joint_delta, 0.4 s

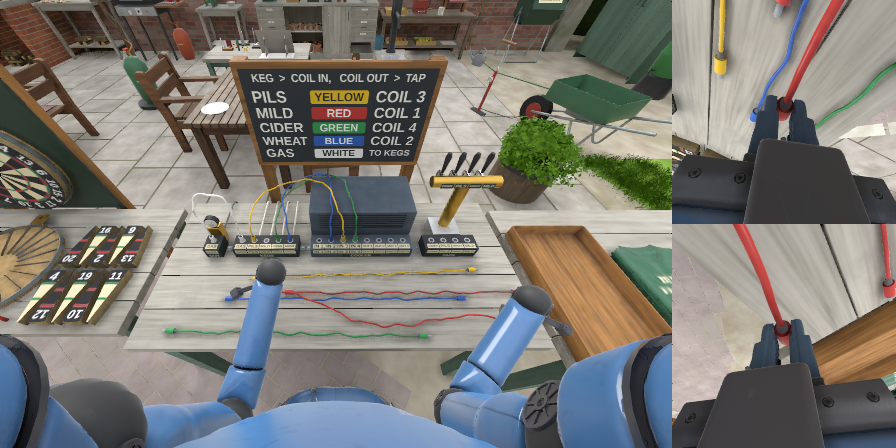R joints 46 2 104 -12 -90 -113, 340 -551 99, 3 -34 -94, 91 -39 17, 15. L joints -8 -3 109 -21 -101 -72, 437 244 99, 12 33 -93, -95 -22 -20, 15. Torso joints 796. Base. Head 0 50. Camera 107 0 877, 64 0 -77, 0 -100 0

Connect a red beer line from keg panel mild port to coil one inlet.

R493500593620387621485 L568503589608485565485 B500500500 E500500
